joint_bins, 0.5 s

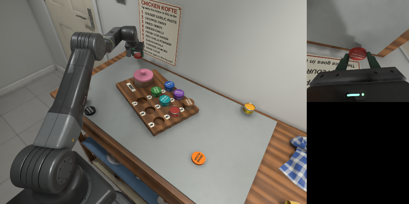R joints -31 76 23 -3 51 6, 843 379 69, 45 22 -87, -44 90 0, 55. Torso joints 493. Base. Camera 81 -370 701, 55 44 -71, 63 -78 0

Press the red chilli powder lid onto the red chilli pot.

139 80 196 133 107 118 99 128 128 128 128
